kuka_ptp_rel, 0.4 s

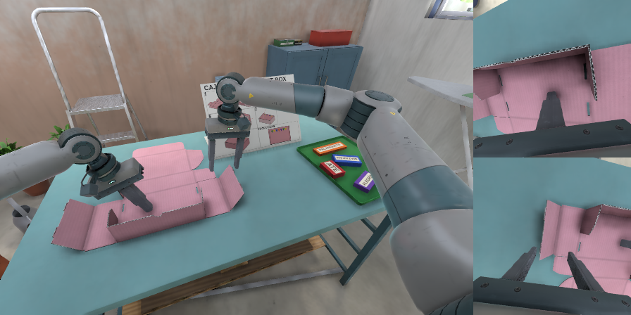R joints 92 37 -86 94 -84 89 -121, 640 -177 880, 0 12 -99, 4 99 12, 76. L joints 82 35 -83 100 92 -77 62, 608 83 815, -1 -31 -95, 4 95 -31, 0. Torso joints 573. Base. Head -21 37. Camera 131 -31 1314, 75 -28 -60, -35 -94 0

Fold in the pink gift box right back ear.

R: PTP_REL {A1 -2.03, A2 -9.46, A3 -2.00, A4 -12.02, A5 -3.25, A6 -0.75, A7 -2.85}
R: GRIP(75.9)
SET_base({forward -0.1, left -0.2, turn_left -0.04})
